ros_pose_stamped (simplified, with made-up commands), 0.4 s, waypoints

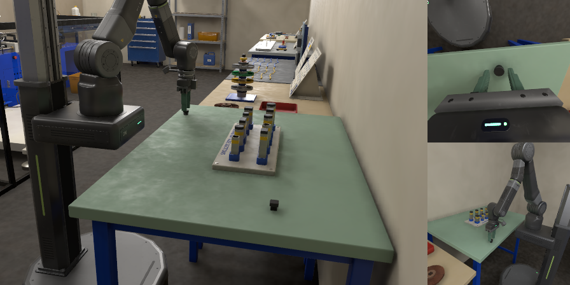R 275 319 35, 0 0 -100, 2 100 0, 41. Base. Camera 664 -1194 431, -16 93 -33, 98 18 3
pose: {position: {x: 0.2753, y: 0.3193, z: 0.0354}, orientation: {x: -0.008, y: -1.000, z: 0.000, w: 0.001}}
gripper: {position: 0.0408}
base: {forward: 0.0000, left: 0.0000, turn_left: 0.000}

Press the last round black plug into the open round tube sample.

pose: {position: {x: 0.2756, y: 0.3202, z: 0.0266}, orientation: {x: -0.008, y: -1.000, z: -0.001, w: 0.001}}
